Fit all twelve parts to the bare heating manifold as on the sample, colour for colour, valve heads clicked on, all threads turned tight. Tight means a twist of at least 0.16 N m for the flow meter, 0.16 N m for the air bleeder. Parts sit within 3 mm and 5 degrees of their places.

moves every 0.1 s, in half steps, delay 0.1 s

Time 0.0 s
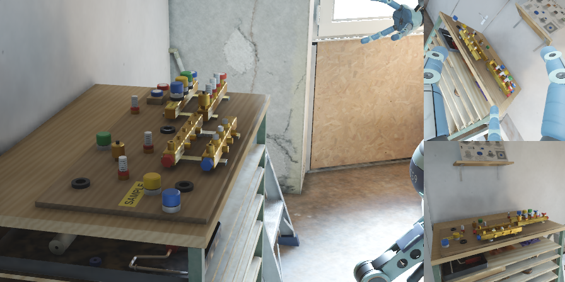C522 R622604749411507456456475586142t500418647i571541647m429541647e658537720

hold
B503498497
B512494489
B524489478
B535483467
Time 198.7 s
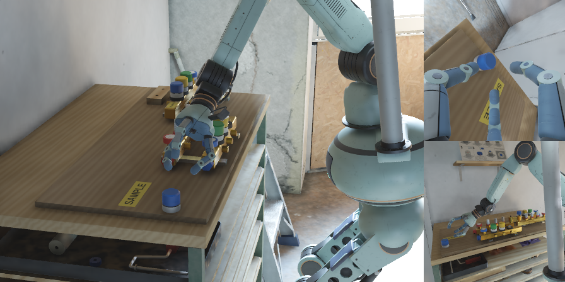C522 R480650592469555423409458507055t500465646i531518647m469518647e544551673

R493530479
R498516492502500499500
hold
hold
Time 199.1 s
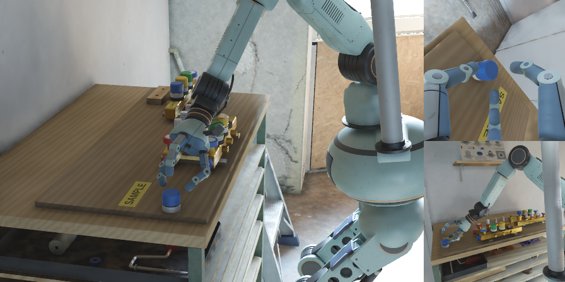C522 R479655587469557424409459506055t500465646i531518647m469518647e543554670

R496516493
R493532483498500501500
R492536477
R493532479
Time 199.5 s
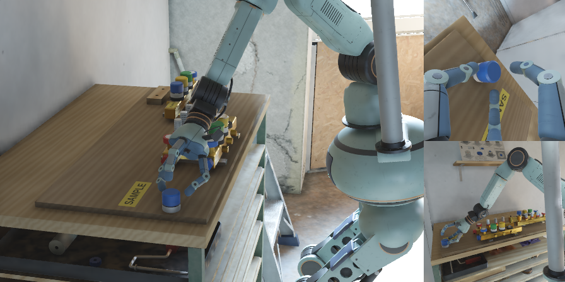C522 R478658586469557424409458506055t500465646i531518647m469518647e541557669

R494520485
R498512492
R498506497
hold
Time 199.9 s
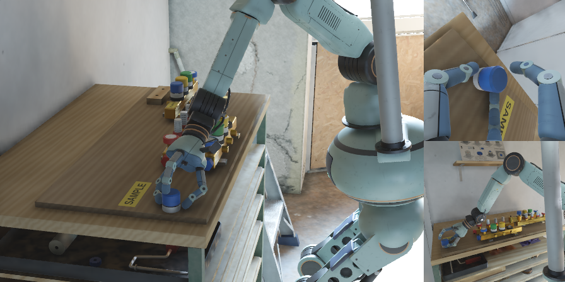C522 R477664582469556423409458506055t500465646i531518647m469518647e538561665

hold
hold
Rt500511500i489494500m510494500
hold
Rt500511500i489494500m511494500
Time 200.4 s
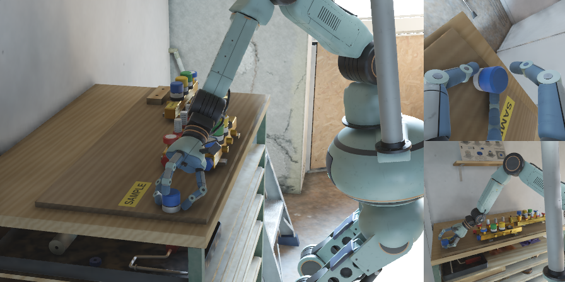C522 R477664582469556423409458506045t500470646i526515647m474515647e538561665

Rt500504498i493496497m508495497
Rt500516492i478488487m522486487
R500500500t500527485i466481475m534479475
R501490502500502500500t500530483i464480473m536479473
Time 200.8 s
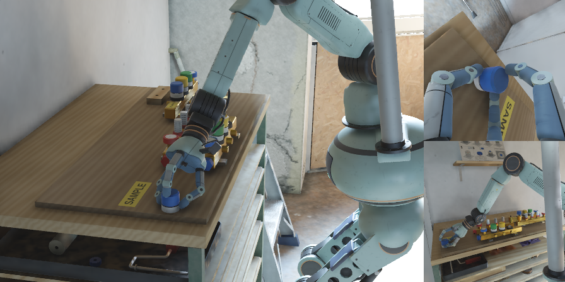C522 R477664582469556423409458506039t500472646i524513647m476514647e538561665

R501472502t500529484i465481475m536479474
R504448511i466481476
R509428529
R517424550500502500500
